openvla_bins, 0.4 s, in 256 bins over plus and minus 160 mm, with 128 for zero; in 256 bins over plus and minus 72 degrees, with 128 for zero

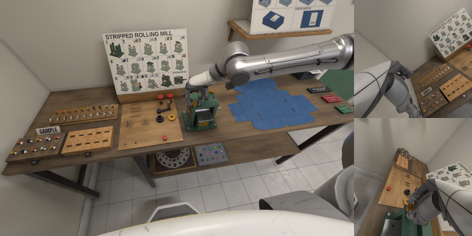R 77 -68 598, 1 62 78, -98 -16 13, 14, tips 16 35 134, 27 66 136, 6 65 134, -11 44 64. L -569 -75 257, 0 62 78, 16 77 -62, 104, tips 9 10 133, 25 -112 135, 6 -113 135, -11 -113 131. Base. Head -9 51. Camera 601, 0 -62 -78

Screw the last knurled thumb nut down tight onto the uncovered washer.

128 129 128 128 145 150 1 126 115 136 129 135 131 129 134 132 128 129 126 128 128 128 128 128 128 255 128 128 128 128 128 128 128 128 128 128 128 128 128 128 128 128 128
